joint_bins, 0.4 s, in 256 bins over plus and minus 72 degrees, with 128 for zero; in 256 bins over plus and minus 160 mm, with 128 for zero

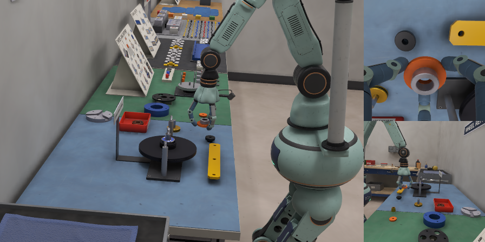R joints -1 15 130 -1 28 -59, 354 8 947, 1 0 -100, 49 87 0, 50, tips 0 -32 146, 29 17 146, -29 17 146. Torso joints 301. Base. Camera 353 1841 1648, 4 -93 -36, -100 -7 6

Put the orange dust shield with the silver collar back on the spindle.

112 129 109 125 146 146 64 128 128 128 128 128 128 128 128 128 128 128 128 128
